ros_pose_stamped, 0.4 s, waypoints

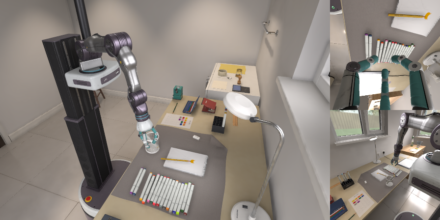R 457 -192 190, 22 -11 -97, 93 -26 24, 32, tips 0 -23 123, 19 11 123, -20 11 123. Camera 765 -816 795, -29 80 -52, 94 33 -2
pose: {position: {x: 0.4570, y: -0.1917, z: 0.1895}, orientation: {x: 0.792, y: 0.598, z: 0.057, w: 0.112}}
gripper: {position: 0.0316}
thumb: {thumb_x: 0.0000, thumb_y: -0.0226, thumb_z: 0.1232}
index: {index_x: 0.0191, index_y: 0.0111, index_z: 0.1229}
middle: {middle_x: -0.0197, middle_y: 0.0114, middle_z: 0.1230}

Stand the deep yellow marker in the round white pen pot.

pose: {position: {x: 0.4678, y: -0.2350, z: 0.1678}, orientation: {x: 0.678, y: 0.735, z: 0.002, w: 0.008}}
gripper: {position: 0.0318}
thumb: {thumb_x: 0.0000, thumb_y: -0.0228, thumb_z: 0.1233}
index: {index_x: 0.0195, index_y: 0.0111, index_z: 0.1230}
middle: {middle_x: -0.0198, middle_y: 0.0113, middle_z: 0.1228}
